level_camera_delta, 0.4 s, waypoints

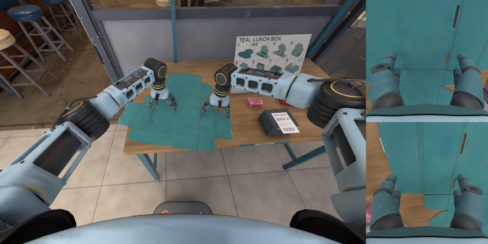R 165 521 426, 1 100 0, -99 1 14, 112, tips 19 -66 131, 19 66 131, -19 66 131, -19 -66 131. L -103 522 474, 1 100 3, -99 0 15, 112, tips 19 66 131, 19 -66 131, -19 -66 131, -19 66 131. Base. Head 0 54. Camera 1355, 0 82 58, 100 -1 0

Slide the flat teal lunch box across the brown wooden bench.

R504500498500500501500r500500500 L505498498500500501500 B499498500
